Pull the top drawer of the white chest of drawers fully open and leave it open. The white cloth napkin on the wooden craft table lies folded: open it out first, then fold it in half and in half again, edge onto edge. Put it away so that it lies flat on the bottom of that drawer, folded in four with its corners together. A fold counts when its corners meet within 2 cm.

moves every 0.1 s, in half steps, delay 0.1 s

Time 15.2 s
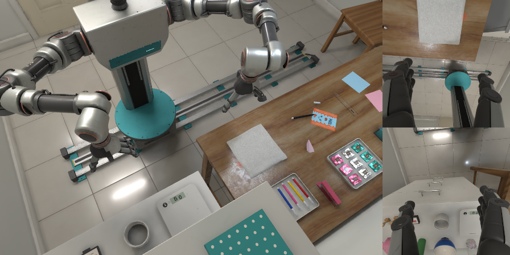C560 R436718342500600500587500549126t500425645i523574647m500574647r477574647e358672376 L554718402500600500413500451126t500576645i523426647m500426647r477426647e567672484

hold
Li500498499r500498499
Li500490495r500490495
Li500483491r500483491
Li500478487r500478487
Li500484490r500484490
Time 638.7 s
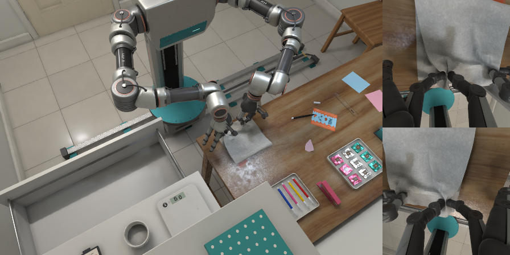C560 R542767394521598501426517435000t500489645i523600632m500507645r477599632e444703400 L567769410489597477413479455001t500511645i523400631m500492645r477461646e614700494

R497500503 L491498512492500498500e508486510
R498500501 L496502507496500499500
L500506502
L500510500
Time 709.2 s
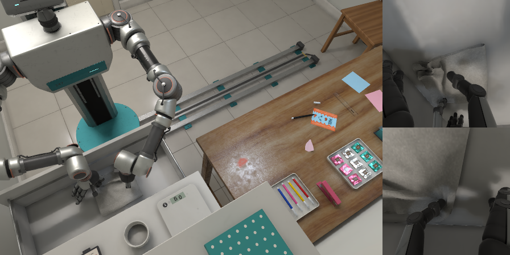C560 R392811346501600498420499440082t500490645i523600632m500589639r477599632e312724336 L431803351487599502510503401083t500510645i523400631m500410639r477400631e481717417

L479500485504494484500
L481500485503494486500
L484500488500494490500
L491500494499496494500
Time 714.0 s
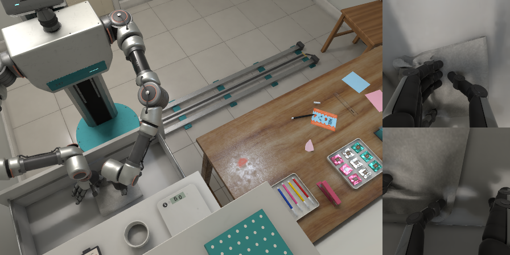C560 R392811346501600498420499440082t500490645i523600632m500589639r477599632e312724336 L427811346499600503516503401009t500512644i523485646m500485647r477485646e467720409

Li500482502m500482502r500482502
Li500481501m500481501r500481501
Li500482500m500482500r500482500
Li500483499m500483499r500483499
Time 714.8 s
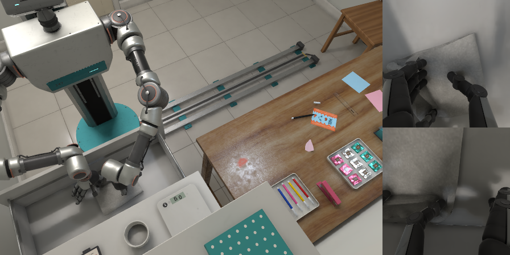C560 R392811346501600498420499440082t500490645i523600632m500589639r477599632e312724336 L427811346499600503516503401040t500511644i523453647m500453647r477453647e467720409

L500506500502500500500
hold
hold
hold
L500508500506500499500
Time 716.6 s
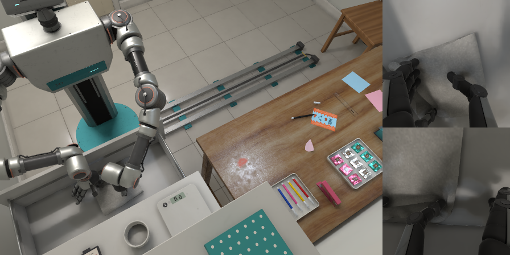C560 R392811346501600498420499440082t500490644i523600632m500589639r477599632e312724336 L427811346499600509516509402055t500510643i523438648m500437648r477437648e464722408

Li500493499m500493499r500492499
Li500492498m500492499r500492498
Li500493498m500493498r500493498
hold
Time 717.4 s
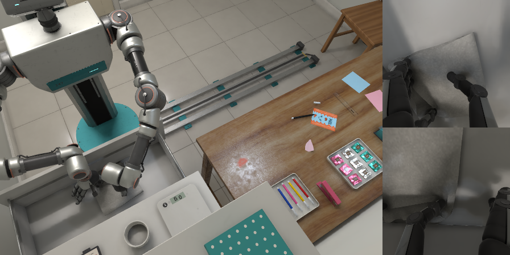C560 R392811346501600498420499440082t500490644i523600632m500589639r477599632e312724336 L427811346499600508516508402069t500510643i523424646m500424646r477425646e464722408

L501508504t500502501
L501508502498500500500
hold
hold
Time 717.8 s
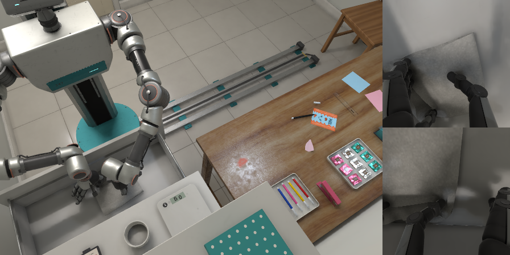C560 R392811346501600498420499440082t500490645i523600632m500589639r477599632e312724336 L427811346500600501516501401069t500511643i523424646m500424646r477424646e468720409

hold
L503488503500502502500
L508470508499504504500
L517472515500506508500t500501501
L526484521501508515500
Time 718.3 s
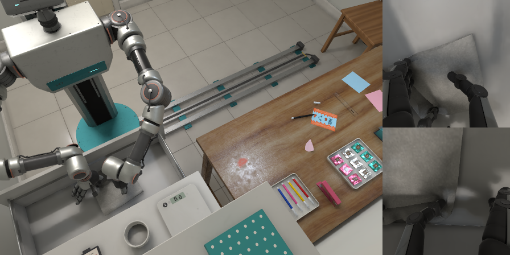C560 R392811346501600498420499440082t500490644i523600632m500589639r477599632e312724336 L428808347498600500515501401071t500512644i523424646m500424646r477424646e471717410

L529494524500508516500
L529496526498508516500
L527496525498510516500
L527494523500510516500
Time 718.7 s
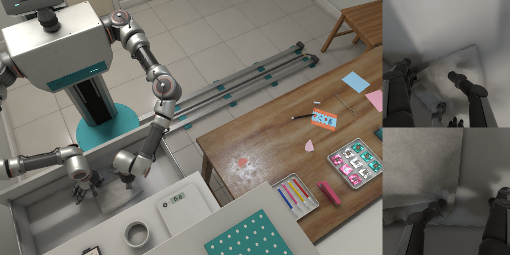C560 R392811346501600498420499440082t500490644i523600632m500589639r477599632e312724336 L433806352488599500509501400071t500513645i523424646m500424646r477424646e482717417

L529494524500510516500
L527496523499508514500
L522498520499506512500
L519498515500506510500
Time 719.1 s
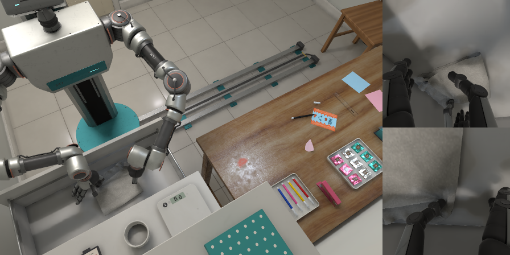C560 R392811346501600498420499440082t500490644i523600632m500589639r477599632e312724336 L439804358476597500502500400071t500513645i523424646m500424646r477424646e491720426

L511498507501504506500
hold
hold
hold
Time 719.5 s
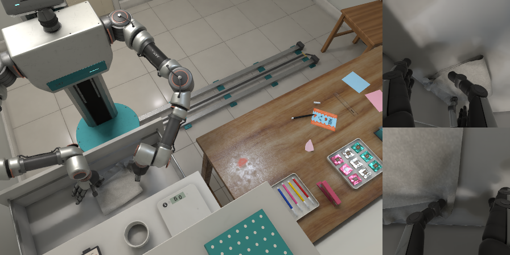C560 R392811346501600498420499440082t500490644i523600632m500589639r477599632e312724336 L441804360471596500499500400071t500513645i523424646m500424646r477424646e495721429

L500502500
Li500506501m500505500r500506501
Li500517505m500515504r500518505
Li500523506m500523506r500523506
Li500523505m500523505r500523505
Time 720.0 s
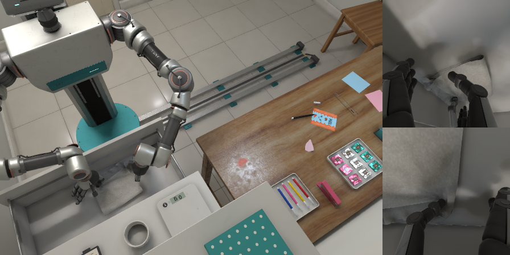C560 R392811346501600498420499440082t500490644i523600632m500589639r477599632e312724336 L441804360471596500499500400063t500513645i523433648m500432647r477434648e495721429

Li500523503m500523503r500523503
Li500523501m500523501r500523501
Li500523499m500523500r500523499
L500500500i500523498m500523498r500522498
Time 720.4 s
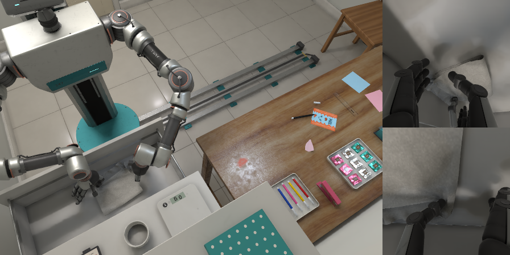C560 R392811346501600498420499440082t500490644i523600632m500589639r477599632e312724336 L441804360471596500499500400036t500513645i523461652m500460652r477461652e494721429

Li500518497m500520497r500517497
Li500513496m500514496r500513496
Li500509496m500509496r500509496
hold
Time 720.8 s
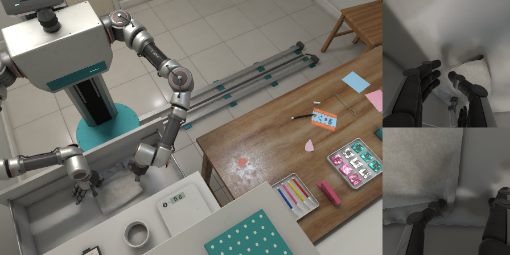C560 R392811346501600498420499440082t500490644i523600632m500589639r477599632e312724336 L441804360471596500499500400013t500513645i523482649m500482648r477482649e495721429

hold
R498492500 Lm500501500
R497476497e493482496
R490470489500500498500e483476496
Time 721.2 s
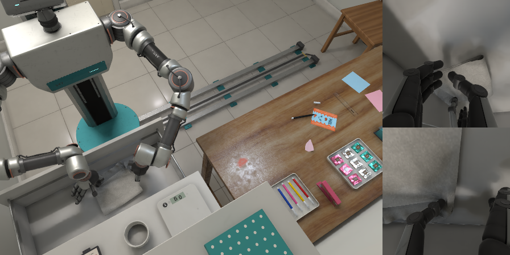C560 R392810346500600498420499440082t500489645i523600632m500589639r477599632e311724336 L441804360471596501499500400010t500513645i523485647m500485646r477485647e495721429

R484474482503500495500
R479480478504500493500 L492498500499506496500
R476484473504500493500 L486498499498512493500
R476486473506500491500 L482498498498516491500
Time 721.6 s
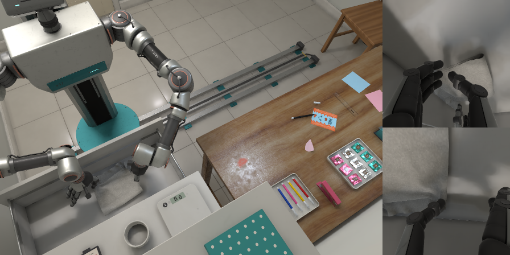C560 R388804342504600500420503440083t500489645i523600632m500589639r477599632e305720336 L440804360473596501496500400010t500513645i523485647m500485647r477485647e494721428

R478486474506500491500 L482498498499516489500
R479488476504498493500 L482498500497516489500
R482490481503500495500 L482496500497516489500
R489492487501500496500 L482496498499516489500
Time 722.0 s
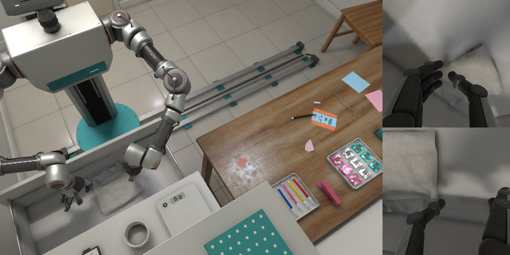C560 R383802336510599504421511440083t500489645i523600632m500589639r477599632e296718337 L436803360481598502484498401010t500513645i523485647m500485647r477485647e491718424

L482496498499514489500
L482498500498514491500
L482498500496516491500
L484496500497516489500e478480480
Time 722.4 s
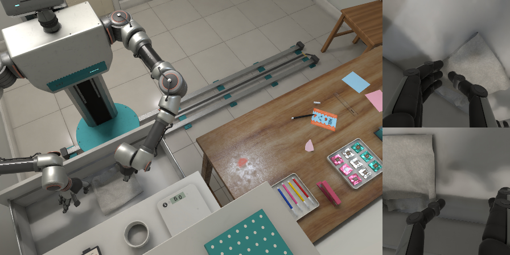C560 R383801335512599504421512439083t500489645i523600632m500589639r477599632e294717337 L432803359488599502472499404010t500513645i523485647m500485647r477485647e487715420

L482496500499516489500
L482498500498516491500
L482498498498516491500
L480498499500516492500
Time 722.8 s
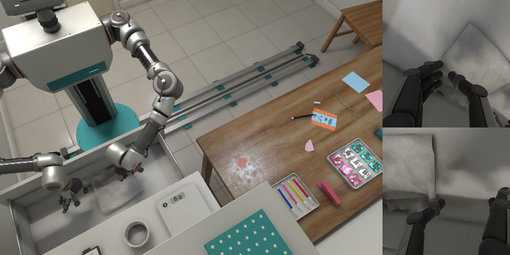C560 R383801335511599504421512440083t500489645i523600632m500589639r477599632e294717337 L429802359496600501461499408010t500513645i523485647m500485647r477485647e482712417

L477500501499516494500
L477502501501518494500
L477502501503518497500
L478502499502518499500
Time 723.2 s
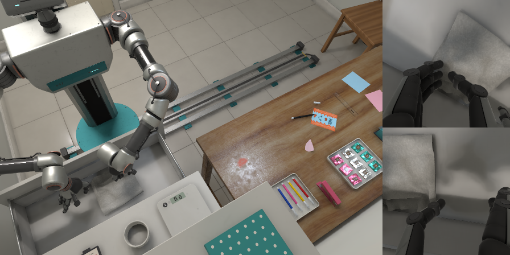C560 R383801335511599504421512440083t500489645i523600632m500589639r477599632e294717337 L424802359501600502449502414010t500513645i523485647m500485647r477485647e477711413

L478504499503518497500
L477504501503518497500
L477504501502518499500
L477504501502518499500
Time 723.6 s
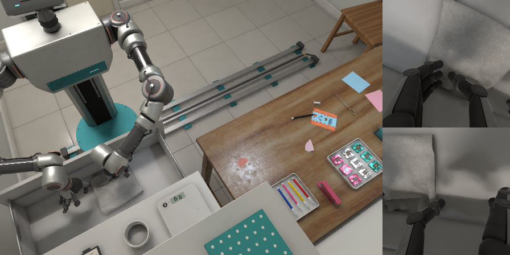C560 R383801335511599504421512440083t500489645i523600632m500589639r477599632e294717337 L419802359503600504438505422010t500513645i523485647m500485647r477485647e472712410

L477502501503518497500
L477502501503518497500
L477502501502518499500
L482504500502514499500
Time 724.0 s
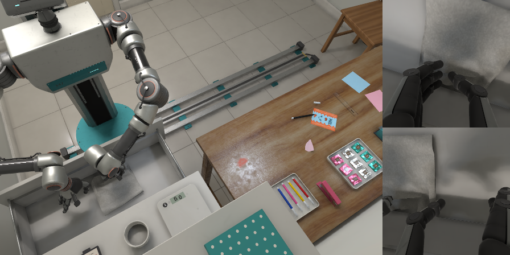C560 R383801335511599504421512440083t500489645i523600632m500589639r477599632e294717337 L414803359506600505427508432010t500513645i523485647m500485647r477485647e467712408

L486502499502512499500
L492500500
hold
hold
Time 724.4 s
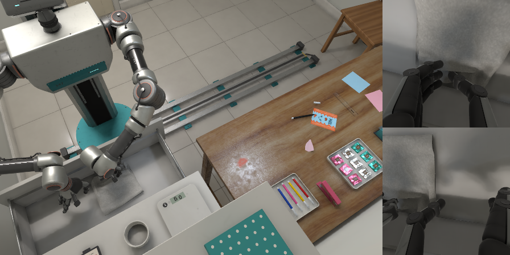C560 R383801335511599504421512440083t500489645i523600632m500589639r477599632e294717337 L411803359507600506423509437010t500513645i523485647m500485647r477485647e464713407

hold
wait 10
L500510500
L500518502
L500520502
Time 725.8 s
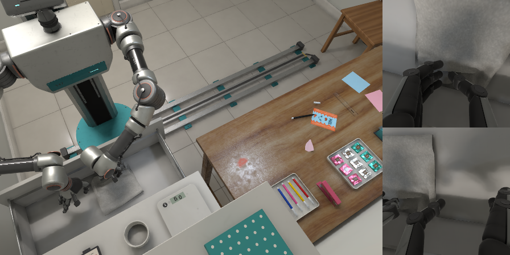C560 R383801335512599504421512440083t500489645i523600632m500589639r477599632e294717337 L412805359507600506423509437010t500513645i523485647m500485647r477485647e464714407

L500518502
L500518502
L501520502
L501520502
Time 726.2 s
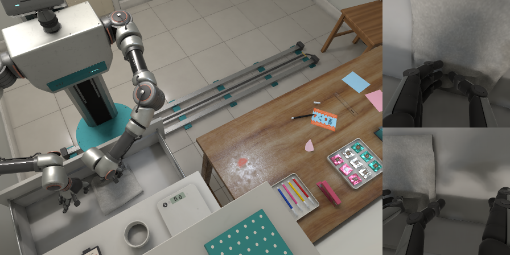C560 R383801335511599504421512440083t500489645i523600632m500589639r477599632e294717337 L411809359507600506423509437010t500513645i523485647m500485647r477485647e463716407

L500518502
L500512502
hold
Lt500502501
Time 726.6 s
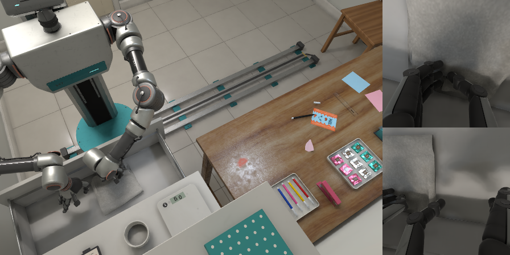C560 R382801335512599504421512440083t500489645i523600632m500589639r477599632e294717337 L411811360507600506423509437008t500511644i523485647m500485647r477485647e463718407

hold
Li500488500m500488500r500488500
Li500487500m500487500r500487500
Li500487500m500487500r500486500
Li500489500m500489500r500489500
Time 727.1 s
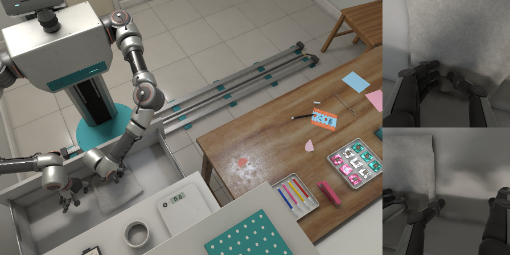C560 R383801335512599504421512440083t500489645i523600632m500589639r477599632e294717337 L411811360507600506423509437017t500511643i523476647m500476647r477476647e463718407

hold
hold
hold
hold
hold
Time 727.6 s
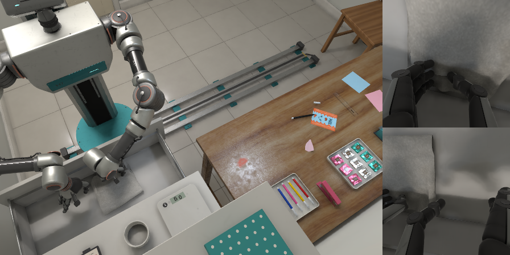C560 R383801335512599504421512440083t500489645i523600632m500589639r477599632e294717337 L411811360507600506423509437025t500511643i523468647m500468647r477468647e463718407

hold
L503508503494500507500
L505508503488500514500
L503508503491500512500
hold
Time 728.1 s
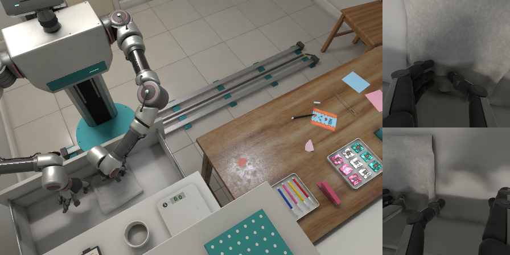C560 R383801335512599504421512440083t500489645i523600632m500589639r477599632e294717337 L412811360501600500423501437025t500511644i523468646m500469646r477468646e467718409

hold
L500510500502500499500
L500508500506500493500
L498508500512500486500
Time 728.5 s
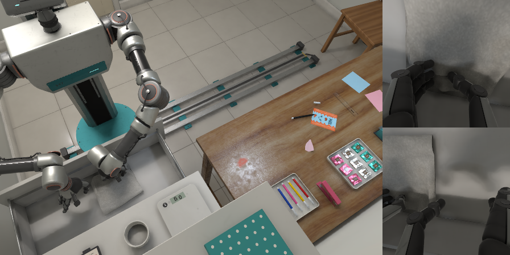C560 R383801335512599504421512440083t500489645i523600632m500589639r477599632e294717337 L412811360501600501423502436025t500511644i523468646m500469646r477468646e468718409

L500506500
L502506500503500495500
hold
hold
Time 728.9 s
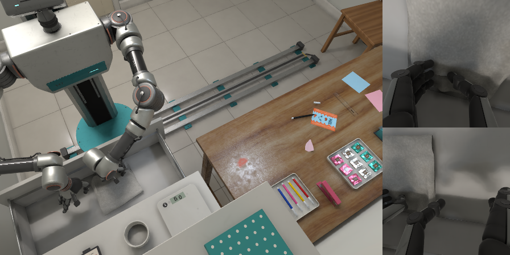C560 R382801335512599504421512440083t500489645i523600632m500589639r477599632e294717337 L411811360507600506423509437025t500511643i523467647m500468647r477467647e463718407

Li500490500m500490500r500490500
Li500478500m500478500r500478500
hold
hold
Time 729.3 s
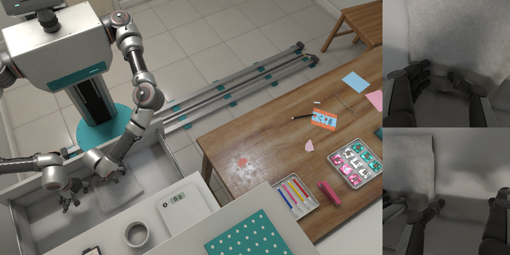C560 R383801335512599504421512440083t500489645i523600632m500589639r477599632e294717337 L411811360507600506423509437038t500511643i523455647m500455647r477455647e463718407

hold
hold
hold
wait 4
L503508503494500509500
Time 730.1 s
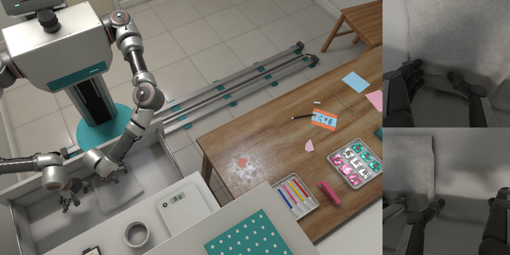C560 R383801335512599504421512440083t500489645i523600632m500589639r477599632e294717337 L411811360507600506423509437046t500510643i523446647m500446647r477446647e463718407

L503508503488500516500
hold
L502508500499500504500
hold
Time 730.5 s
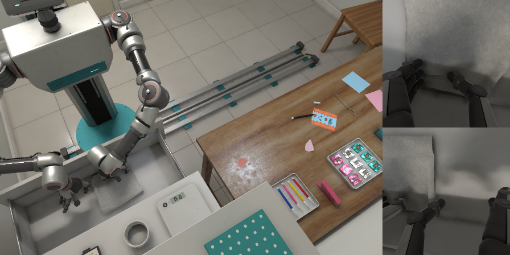C560 R383801335511599504421511440083t500489645i523600632m500589639r477599632e294717337 L412811360501600500423501437047t500511644i523446647m500447647r477446646e468718409

hold
L500506500503500495500
L500506500509500488500
L500506500509500490500
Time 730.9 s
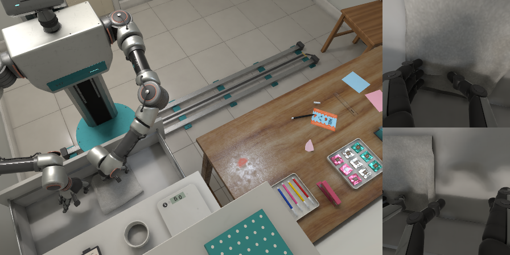C560 R383801335511599504421511440083t500489645i523600632m500589639r477599632e294717337 L412811360502600502423503437047t500511644i523446647m500446646r477446646e466718408

L500506500503500495500
hold
hold
Li500491500m500491500r500492500
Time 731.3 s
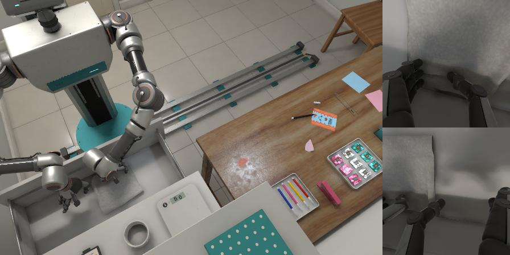C560 R383801335511599504421512440083t500489645i523600632m500589639r477599632e294717337 L411811360507600506423509437047t500510643i523446647m500446647r477445646e463718407

Li500495501m500494501r500495501
Li500495501m500495501r500495501
Li500495501m500495501r500495501
Li500494500m500494500r500495501
Li500493500m500493500r500494500
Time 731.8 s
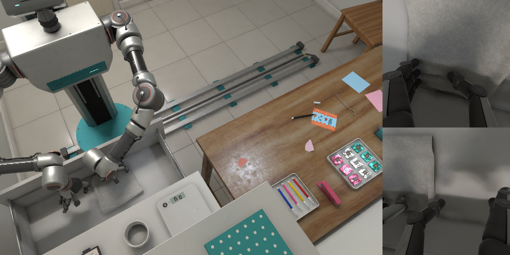C560 R383801335512599504421512440083t500489645i523600632m500589639r477599632e294717337 L411811360507600506423509437054t500510643i523439648m500439648r477439647e463718407

Li500493499m500493499r500493499
Li500493499m500493499r500492499
Li500493499m500493499r500493499
Li500494499m500493499r500494499
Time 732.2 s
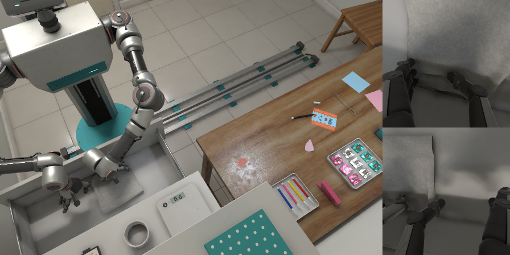C560 R383801335512599504421512440083t500489645i523600632m500589639r477599632e294717337 L411811360507600506423509437062t500510643i523430647m500431647r477430647e463718407

hold
hold
hold
L503506503494500507500
L505506503490500514500
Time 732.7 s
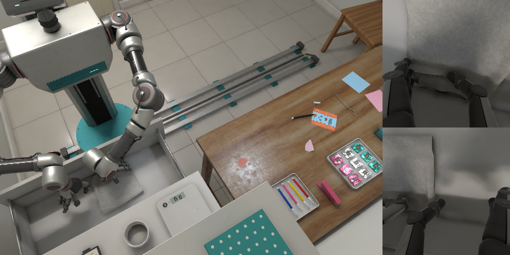C560 R383801335512599504421512440083t500489645i523600632m500589639r477599632e294717337 L411811360507600506423509437069t500510643i523424646m500424646r477424646e463718407

L503506503493500511500
hold
R500502500
hold
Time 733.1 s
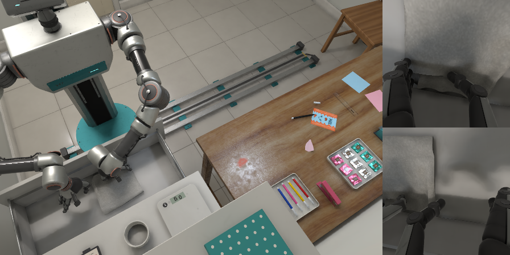C560 R383801335511599504421512440083t500489645i523600632m500589639r477599632e294717337 L412811360500600500423501436069t500511643i523424646m500424646r477424646e468718409

Lt500502501
hold
hold
L506486501500498502500
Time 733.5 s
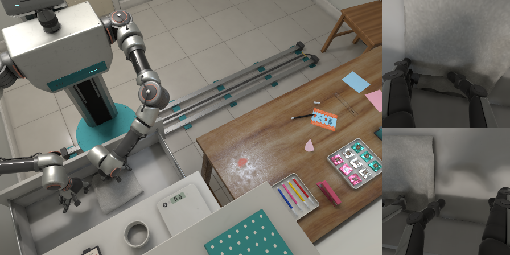C560 R383801335512599504421512440083t500489645i523600632m500589639r477599632e294717337 L411811360500600501423501436069t500510643i523424646m500424646r477424646e468718409

L510470500501494502500
L517474498503486505500
L521488499502480507500
L523496499502480507500
